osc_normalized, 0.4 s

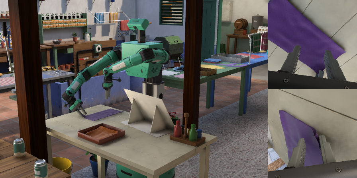R 672 -102 26, -23 67 -71, 21 -67 -71, 27. L 528 31 169, 3 -5 -100, 88 47 0, 47. Base. Camera 2434 1944 887, -74 -63 -24, -65 76 -1

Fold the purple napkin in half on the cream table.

[0.014, -0.028, 0.008, 0.001, 0.001, 0.014, 1.00, 0.000, 0.000, 0.000, 0.000, 0.000, 0.000, 0.15, 0.000, 0.000, 0.000]
